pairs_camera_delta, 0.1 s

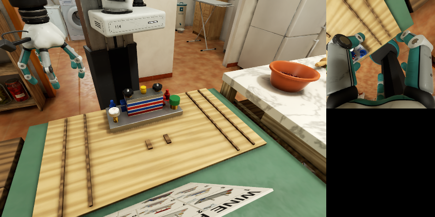R -330 -110 525, -3 78 63, -33 -60 73, 120, tips 0 -68 147, 64 -21 147, 40 55 147, -40 55 147, -64 -21 147. Base. Camera 481, 3 -78 -63

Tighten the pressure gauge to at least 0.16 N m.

done
